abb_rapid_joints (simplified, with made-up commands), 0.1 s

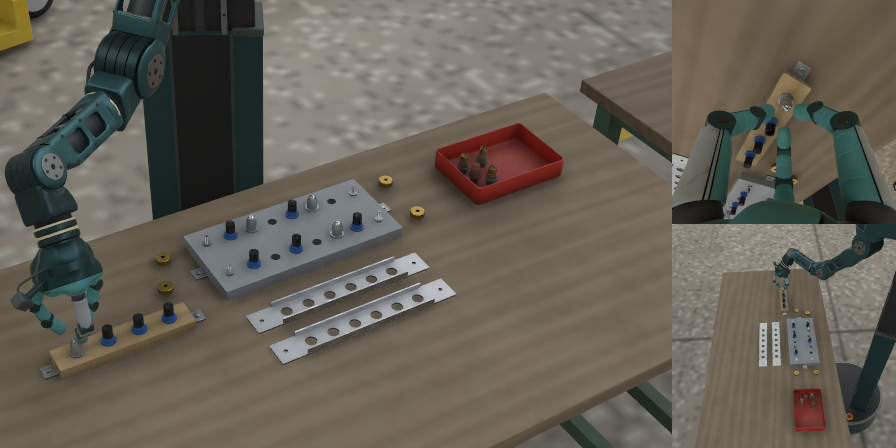R joints 26 35 57 34 -69 121, 578 -179 76, -1 1 -100, -89 -45 0, 26, tips 0 -21 153, 19 11 152, -18 11 152. Torso joints 813. Base. Camera 1784 60 1229, -77 9 -63, 8 100 4
MoveAbsJ [26.0,34.6,56.8,33.6,-68.7,121.4], v10, fine, tool0;
g_MoveTo 26.2;
Set_thumb [0.0,-21.4,152.5];
Set_index [18.7,10.8,152.2];
Set_middle [-18.4,10.6,152.3];
Set_torso [812.7];
Set_base [0.0,0.0,0.0];

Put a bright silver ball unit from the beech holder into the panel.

MoveAbsJ [26.0,34.3,56.8,33.4,-68.0,121.0], v30, fine, tool0;
g_MoveTo 26.0;
Set_thumb [0.0,-21.0,152.4];
Set_index [17.9,10.6,152.3];
Set_middle [-18.0,10.7,152.7];
